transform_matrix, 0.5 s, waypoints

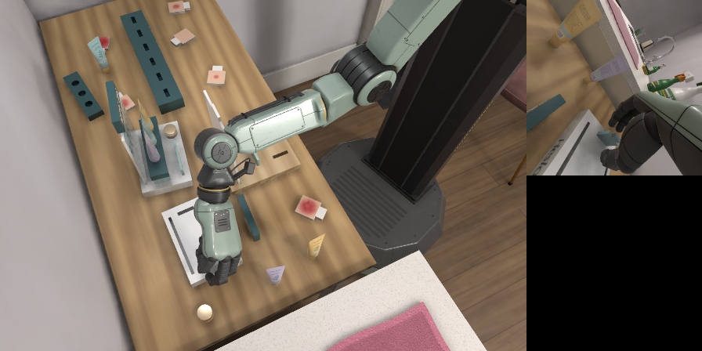R 751 -38 59, 43 -11 -89, 31 95 3, 45, tips 19 24 149, 31 88 150, 9 88 150, -13 48 80. Base. Camera 852 240 934, -33 -35 -88, -74 68 0
matrix: -0.844 0.315 0.434 0.751 0.295 0.949 -0.114 -0.038 -0.448 0.031 -0.894 0.059; gripper: 0.045; thumb: 0.019 0.024 0.149; index: 0.031 0.088 0.150; middle: 0.009 0.088 0.150; ring: -0.013 0.048 0.080
base: 0.000 0.000 0.000

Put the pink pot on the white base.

matrix: -0.844 0.315 0.434 0.751 0.295 0.949 -0.114 -0.038 -0.448 0.031 -0.894 0.084; gripper: 0.046; thumb: 0.020 0.024 0.149; middle: 0.008 0.088 0.150; ring: -0.014 0.048 0.080
